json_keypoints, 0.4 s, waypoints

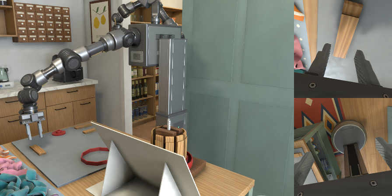R 451 -12 522, 0 0 -100, 0 -100 0, 110. L 81 839 86, -25 3 -97, -4 -100 -2, 43. Base. Camera -1174 1290 563, 69 -69 -22, -71 -71 0
{"right": {"points": [450.7, -11.7, 641.5, 450.8, 53.5, 521.6, 450.9, -76.5, 521.4]}, "left": {"points": [111.3, 835.7, 202.1, 79.6, 807.4, 85.5, 82.0, 870.4, 86.6]}, "base": [0.0, 0.0, 0.000]}

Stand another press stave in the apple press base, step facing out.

{"right": {"points": [450.5, -11.8, 641.6, 450.6, 53.4, 521.7, 450.7, -76.6, 521.5]}, "left": {"points": [101.5, 832.9, 148.0, 70.5, 803.4, 31.5, 72.8, 866.4, 32.0]}, "base": [-0.1, 0.0, 0.000]}
